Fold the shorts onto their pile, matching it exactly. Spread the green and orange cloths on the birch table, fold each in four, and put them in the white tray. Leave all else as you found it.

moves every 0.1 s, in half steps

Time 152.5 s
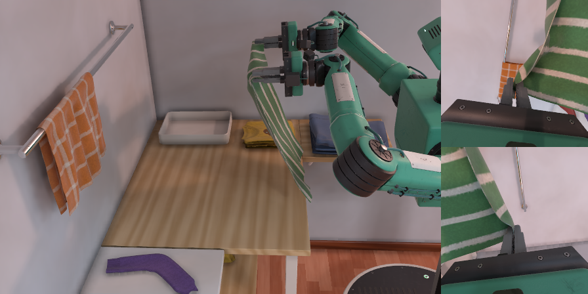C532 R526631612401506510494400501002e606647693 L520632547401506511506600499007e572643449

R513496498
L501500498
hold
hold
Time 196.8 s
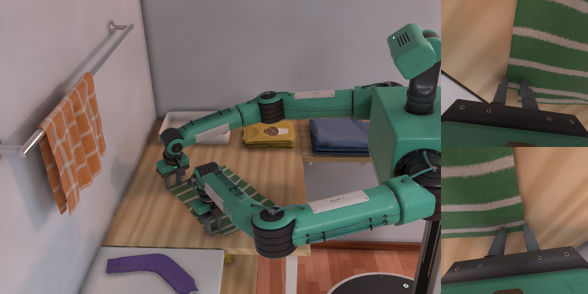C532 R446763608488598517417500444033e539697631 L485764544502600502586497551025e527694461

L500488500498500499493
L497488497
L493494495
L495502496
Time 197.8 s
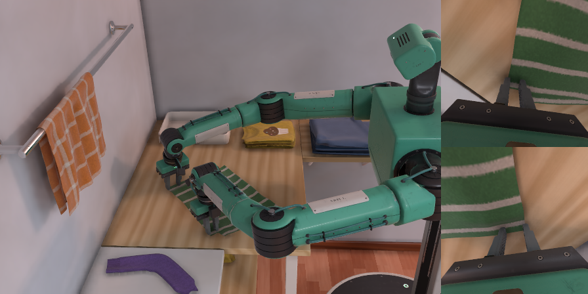C532 R446762608488598517417500444034e539697631 L484764543502600501586497551018e527694461

R502506501500500500492 L503506499500500500497
hold
hold
L501506498
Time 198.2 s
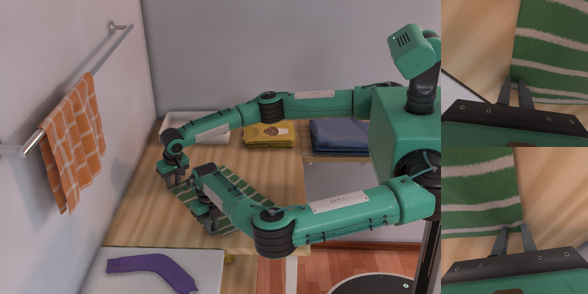C532 R446762608488598517417500444026e539697631 L484764543502600502586497551015e527694461

R504506501500500500493 L501506498500500500495
hold
hold
R502506501501500498492 L501504498500500500497
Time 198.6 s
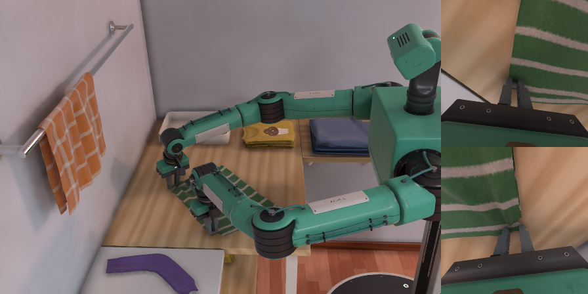C532 R446762608488598517417500444012e539697632 L484764543503600502586497551006e527694461

hold
L501506498499500502503
R504504501500500500496 L501504498497500501497e497494508
Re496500492
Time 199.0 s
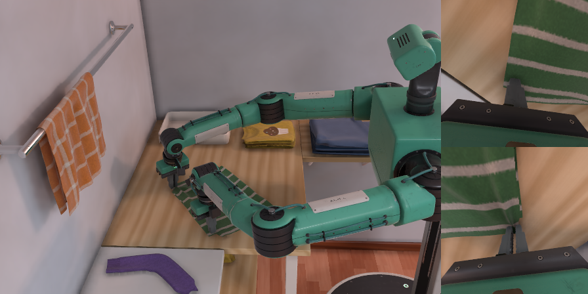C532 R446762608488598517417500444007e539698631 L484764543502600501586497551000e527694461

L500504500500500500507
hold
hold
hold
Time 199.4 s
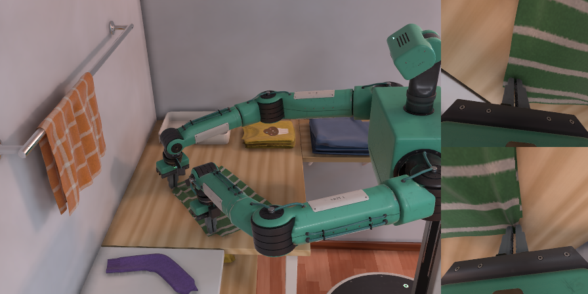C532 R446762608488598518417500444006e539697631 L484764543502600502586497551004e527693461

R502504501500500500495 L503504499500500500495
hold
hold
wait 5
L503490499497500503511
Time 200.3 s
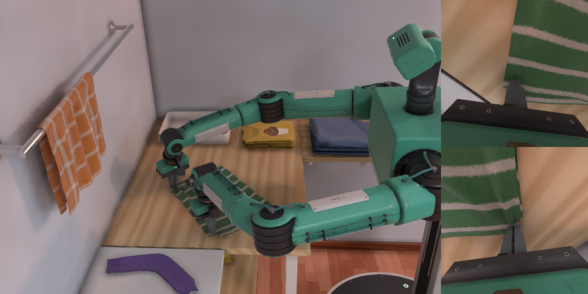C532 R446762608488598518417500444003e539697631 L484764543502600502586497551000e527693461

L500476500496500505522
L488472509
L476478515499506502504
R504504501 L481486512500542500500
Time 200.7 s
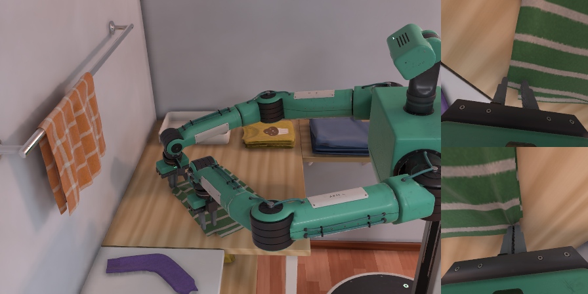C532 R446762608488598518417500444003e539697631 L480759545500600500589500546026e527691463

L494494506500582500505
L500498500499602502500e497502508
Re498506489 L501500498499606502504
L502498501500608500500
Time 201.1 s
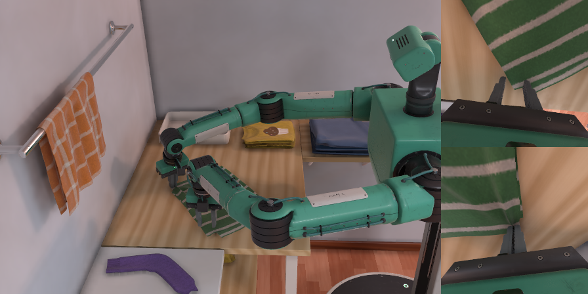C532 R446762608488598518417500444002e539697632 L480759545500600500597500475035e526690464

L502498501500606500505
L504502499500606500500
L500498500499598502500
L500506500499564502500
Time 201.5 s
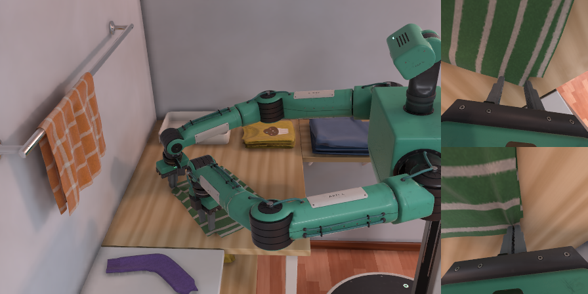C532 R446762608488598518417500444002e539697631 L480759545500600500556500417040e526691464

L502514501
L502518501500504500500
L502518501e500508506
L503518499e501508504
